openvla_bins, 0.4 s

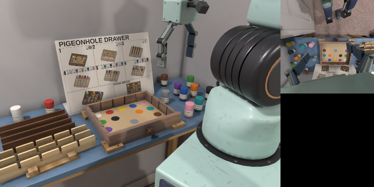R 115 -100 693, -1 90 44, -69 31 -65, 138. Camera 489, 2 -90 -44

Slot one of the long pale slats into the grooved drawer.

82 127 129 127 133 129 255
